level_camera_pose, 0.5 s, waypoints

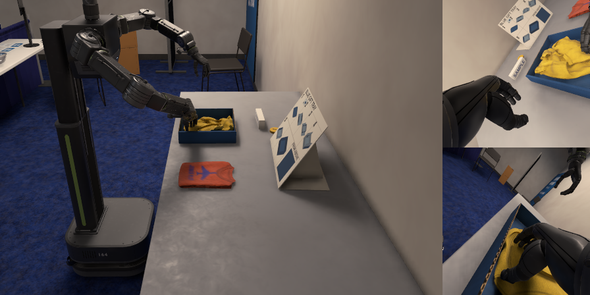R -155 777 1680, 1 99 17, 4 -17 98, 55, tips 12 6 105, 18 73 106, 3 73 106, -11 73 102, -23 75 92. L -105 606 1996, 0 100 0, -90 0 43, 29, tips 13 -19 104, 18 -60 105, 3 -60 105, -10 -60 102, -23 -62 92. Base. Camera 808, 0 46 89, 100 -1 0
R461694670501599517504483598055t500500500i500500500m500500500r500500500l500500500 L474651749500600500410500543029t500500500i500500500m500500500r500500500l500500500 B500500500

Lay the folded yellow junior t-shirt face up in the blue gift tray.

R461697670501599517504483598055t500501500r500499500 L474651749501600500410501543028i499500500m500500499l501501500
